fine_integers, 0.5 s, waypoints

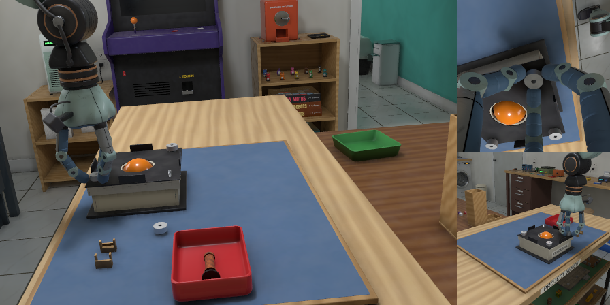R 392 -29 85, 1 -1 -100, -68 73 -1, 22, tips 0 -19 147, 17 9 147, -16 10 147. Base. Camera 583 -799 388, 4 94 -35, 100 -7 -6
39221,-2918,8506,-11470,29171,-148,2232,0,-1929,14666,1688,943,14719,-1627,953,14685,0,0,0

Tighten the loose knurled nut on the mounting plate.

39221,-2915,8507,-11465,29172,-148,167,0,-1068,14415,525,294,14298,-590,352,14234,1,-9,-2
